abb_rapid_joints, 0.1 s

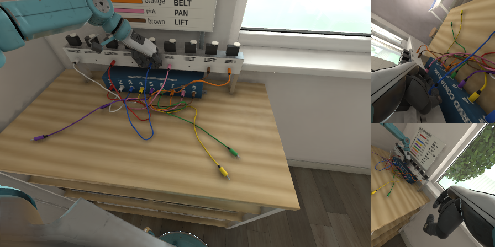R joints 82 96 -45 126 116 -55 -5, 432 -303 255, 16 23 -96, 76 59 27, 10, tips 17 29 106, 18 65 107, 6 44 74. L joints 114 58 -107 74 128 -56 -76, 616 346 108, 25 7 -97, -26 97 0, 0, tips 20 -36 105, 19 -56 108, 6 -45 63. Torso joints 202. Base. Camera 183 28 447, 56 23 -79, 38 -92 0
T_ROB_R: MoveAbsJ [81.7,96.1,-45.3,125.9,115.6,-55.4,-5.5], vmax, fine, tool0;
T_ROB_R: g_MoveTo 10.3;
T_ROB_R: Set_thumb [17.2,28.9,106.0];
T_ROB_R: Set_index [18.0,64.8,107.4];
T_ROB_R: Set_middle [6.2,43.7,73.7];
T_ROB_L: MoveAbsJ [113.8,58.3,-106.8,74.5,127.8,-56.5,-75.9], vmax, fine, tool0;
T_ROB_L: g_MoveTo 0.0;
T_ROB_L: Set_thumb [19.6,-35.8,105.4];
T_ROB_L: Set_index [18.5,-56.1,108.0];
T_ROB_L: Set_middle [6.4,-44.6,63.1];
Set_torso [201.6];
Set_base [0.0,0.0,0.0];

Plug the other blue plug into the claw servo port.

T_ROB_R: MoveAbsJ [81.7,96.0,-45.2,125.9,115.5,-55.5,-5.5], vmax, fine, tool0;
T_ROB_R: g_MoveTo 10.8;
T_ROB_R: Set_index [18.0,64.8,107.3];
T_ROB_R: Set_middle [6.2,43.9,73.3];
T_ROB_L: MoveAbsJ [113.5,58.4,-106.4,74.3,128.3,-56.7,-76.3], vmax, fine, tool0;
T_ROB_L: Set_thumb [19.6,-34.8,105.4];
T_ROB_L: Set_index [18.5,-57.1,108.0];
Set_base [0.1,0.0,0.0];
